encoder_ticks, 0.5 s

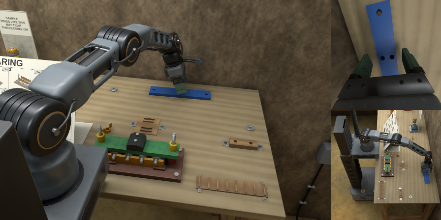R joints 19 77 39 -22 59 -99, 660 -265 895, 1 -34 -94, -100 -2 0, 74. Torso joints 584. Base. Camera -349 -308 1522, 80 9 -60, 13 -99 3
2259,2920,2494,1799,2719,917,74,584,0,0,2048

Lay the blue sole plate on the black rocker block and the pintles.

2259,2961,2466,1795,2707,924,74,584,0,0,2048
